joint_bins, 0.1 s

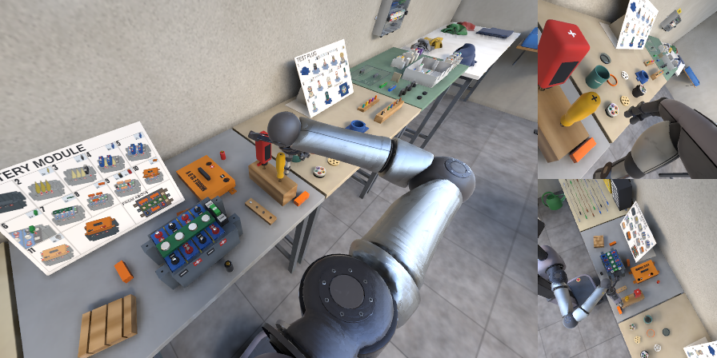R joints 78 102 109 125 -120 -103 101, 342 -446 209, 0 1 -100, 12 -99 -1, 74, tips 12 -4 105, 20 83 106, 5 83 106, -8 34 55. Torso joints 822. Base. Head -48 49. Camera 101 -61 643, 44 -49 -75, -75 -66 0

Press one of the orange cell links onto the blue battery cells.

122 128 115 124 121 139 139 237 128 128 128 128 128 128 128 128 128 128 128 128 128 128 128 128 128 128
